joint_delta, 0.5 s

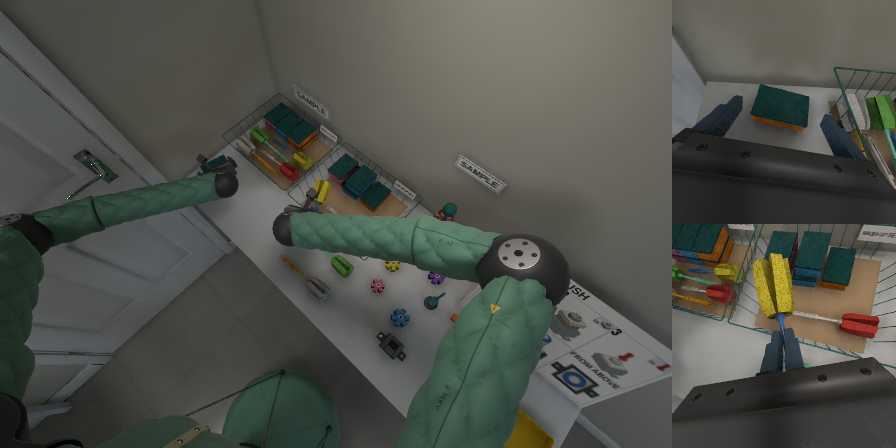R joints 93 13 -121 107 39 -66 -72, 748 127 177, 63 9 -77, 15 -99 0, 6. L joints 45 58 -70 96 8 -86 -72, 795 577 84, 43 72 -55, 86 -51 0, 110. Torso joints 791. Base. Camera 399 -142 1040, 36 20 -91, 43 -90 -3

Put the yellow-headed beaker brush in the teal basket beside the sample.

R488486533445575372608494 L496495498491497502506500 T510 B500500500
